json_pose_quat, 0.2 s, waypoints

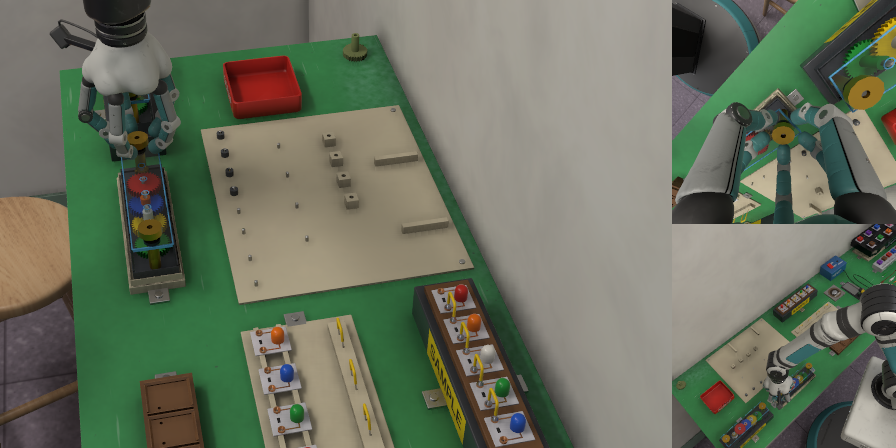R 442 135 83, 0 0 -100, 91 -42 0, 37, tips 0 -26 146, 26 -8 147, 16 22 147, -16 22 146, -25 -8 146. Base. Camera 64 -922 904, 41 63 -66, 85 -53 1
{"arm": {"position": [0.442, 0.135, 0.083], "rotation": [0.000, -0.842, -0.539, -0.001], "gripper": 0.037, "thumb": [0.000, -0.026, 0.146], "index": [0.026, -0.008, 0.147], "middle": [0.016, 0.022, 0.147], "ring": [-0.016, 0.022, 0.146], "little": [-0.025, -0.008, 0.146]}, "base": [0.000, 0.000, 0.000]}

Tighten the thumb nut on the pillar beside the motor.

{"arm": {"rotation": [0.000, -0.694, -0.720, 0.000], "thumb": [0.000, -0.026, 0.147], "index": [0.027, -0.009, 0.147], "little": [-0.026, -0.009, 0.146]}}
